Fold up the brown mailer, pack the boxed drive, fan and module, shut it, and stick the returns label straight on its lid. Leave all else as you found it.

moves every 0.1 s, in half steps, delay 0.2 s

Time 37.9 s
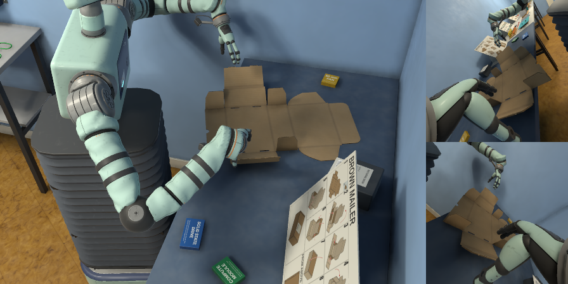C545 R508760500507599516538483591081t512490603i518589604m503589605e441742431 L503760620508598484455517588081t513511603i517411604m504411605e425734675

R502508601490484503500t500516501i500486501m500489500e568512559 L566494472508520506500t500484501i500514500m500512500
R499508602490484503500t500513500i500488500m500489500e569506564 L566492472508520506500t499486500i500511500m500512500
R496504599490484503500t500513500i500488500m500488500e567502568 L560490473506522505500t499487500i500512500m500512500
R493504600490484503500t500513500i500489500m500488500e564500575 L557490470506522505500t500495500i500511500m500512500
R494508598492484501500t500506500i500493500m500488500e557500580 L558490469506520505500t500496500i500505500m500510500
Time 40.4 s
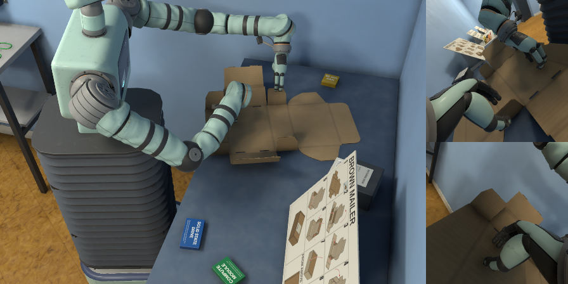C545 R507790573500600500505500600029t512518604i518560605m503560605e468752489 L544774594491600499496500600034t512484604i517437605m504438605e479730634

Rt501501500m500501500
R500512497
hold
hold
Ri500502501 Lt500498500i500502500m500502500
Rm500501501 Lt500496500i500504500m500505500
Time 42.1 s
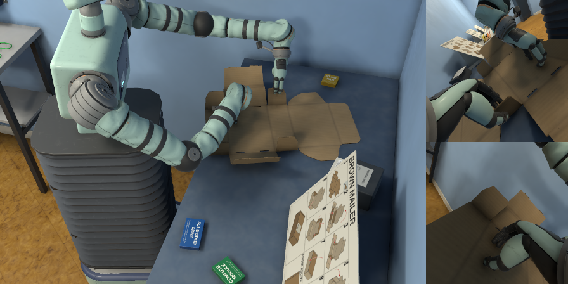C545 R507792573500600500505500600029t512519605i518559606m504561605e468752489 L544779594491600500496500600014t513476604i517448605m504451605e479732632

Lt500496500i500505500m500504500
Lt500496500i500505500
Lt500498500i500505500m500501500
Rm500499500 Lt501490497i500506497m500504498
Lt502480491i499512493m500508495
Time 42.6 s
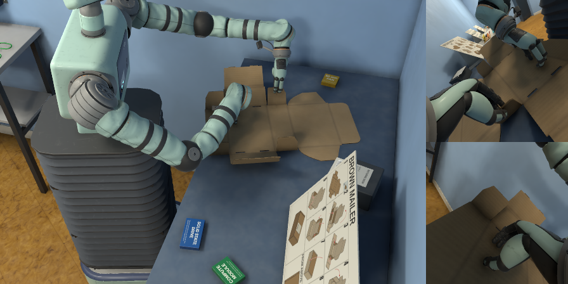C545 R507792573500600499505501600029t512518605i518560605m503561605e468752489 L544779594491600500496500600003t513471604i517455606m504457606e479732632

Lt504472485i499516489m501511493
Ri500503500 Lt503473486i499515491
Li500516492m502512494
Rt503501499m500499500 Li499515493
Ri500502501
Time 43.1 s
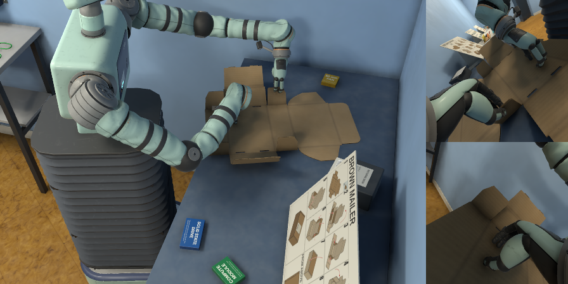C545 R507792573500600499505501600029t512519605i518560605m503561605e468752489 L544779594491600499496500600000t513468603i517459603m501457605e479732632

L499496502501498498500i498515492m502512493
Rt502501500 L492498501501498486500
Rt500506500i500498500m500499500 L486496499502500471500
Rt500510499i500495499m500497499 L478494499502500467500
Rt500511498i500494499 L477496498501500466500
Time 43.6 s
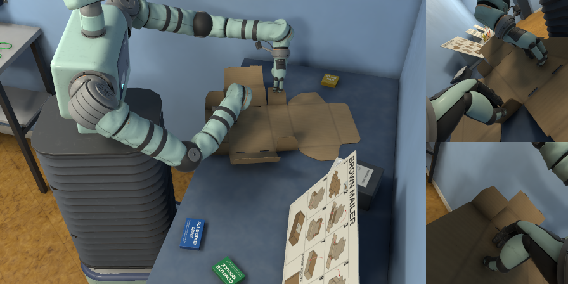C545 R507792573500600501505499600029t514519604i518560605m504560605e468752489 L544779594496600500496500600000t513469604i518459604m503458605e477734635

Rt500509499 L477496498501500466500
R498510499t500506499i500498500m500500501 L475498496502500464500
Rt499504500m500501501 L472500497502500464500
Rt499502500i500501500m500502501 L468502496501502466500
Rt499501500 L464504495501502468500
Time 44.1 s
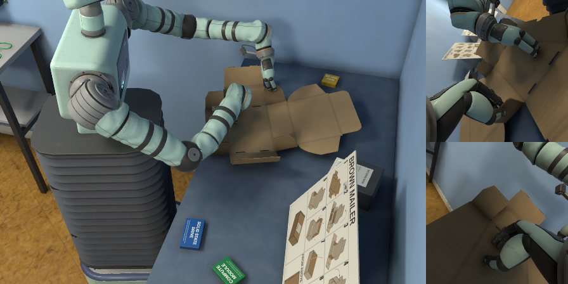C545 R507792572500600500505500600024t514521604i518557605m504557604e468752489 L540778593530596501496500600000t512469604i518459604m502458605e463743647

Ri500502500 L461508496500500473500
Rt499500500 L459512494500500490500
L456516495500500510500
Ri500502501 L460524497499500524500
L464528498500500533500i499514492m502512492
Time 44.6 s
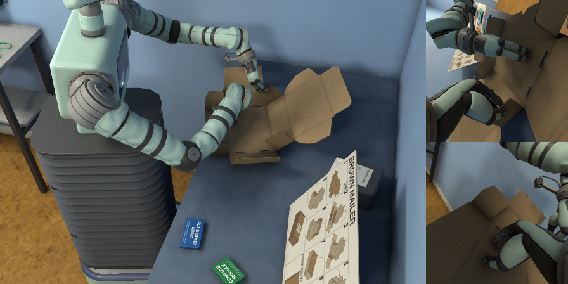C545 R506792573500600499505501600024t513520604i518557604m504557605e468752489 L531778592552585502496500600000t512469603i517459604m502458605e450750653

Rt499499501m500502501 L470534500500500537500
L474536501499500534500
L483524500499500522500
Rm500502500 Lt507473486i500513493m500511494
Ri500503500 L497506500
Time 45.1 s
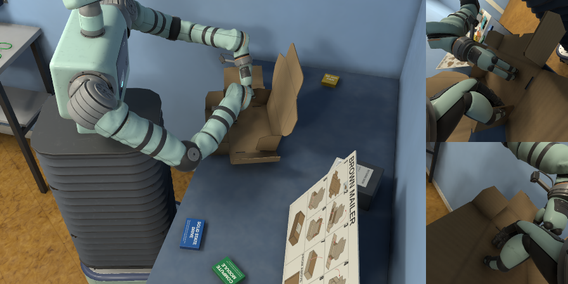C545 R506792573500600500505500600025t513520604i518557605m504558605e468752489 L522784591528596501496500600000t510469603i517460604m504458604e451748654

hold
R500504497
R498468489503498500500t500499500m500501500
R497428478t500497500i500503500m500502500
R494420448506498499500t500497500m500503501e508484449 L498504499
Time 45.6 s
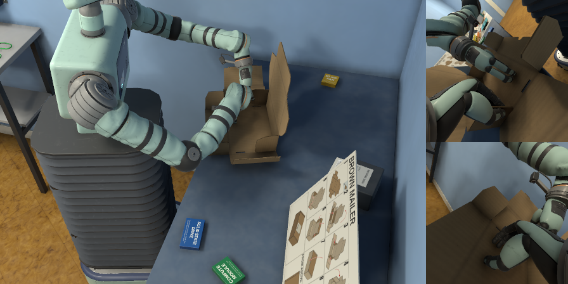C545 R506792573500600499505501600026t513520604i518559605m504560605e468752489 L521785591525597501496500600000t510469603i516460604m503458604e451748654

R494436418506496499500t500497500m500502500e495492426 L497506498t508473486i500512494m501512494
R494446405506494502500
R492452404506494499500
R486460412503496490500 L497504500t508473486i499513493
R476470425503496480500
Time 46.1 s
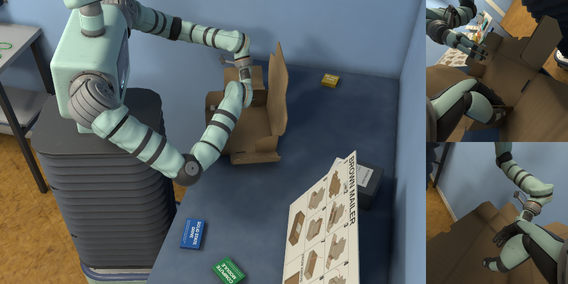C545 R505774554501600505501495600033t513517605i518562605m503562605e469749473 L521786591525597501496500600000t511468603i518459604m504458604e451748654

R469484444500498473500 L496506499
R469496462498498466500e450524460
R469500472496498465500e446530472
R466504475496500465500e444530475
R468504476498500463500 L496504502
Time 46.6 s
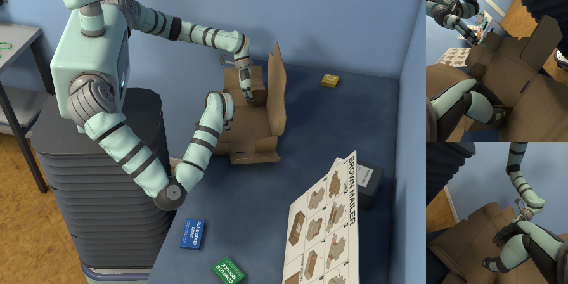C545 R499769538525597506497495600033t513516605i518562605m503562605e458750454 L520786591525597501496500600000t511468603i516459604m504458604e451748654

R468504476498500463500
R468506476496500465500 L497504500
R470510477496500465500
R480522480498500466500 L497504500
R493536482499500472500 L497504500t509472486
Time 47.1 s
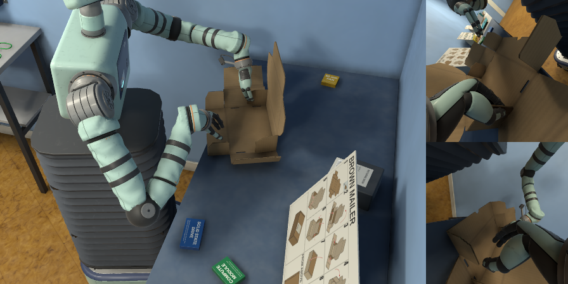C545 R493770531554584504496498600033t513516605i518562605m503562605e440758447 L520786591525597501496500600000t511468603i516459604m504458604e451748654

R514544488499500482500
R530546497e490508507 L497504500
R522528501e503506510
Re502502504 L497504500
R500498500
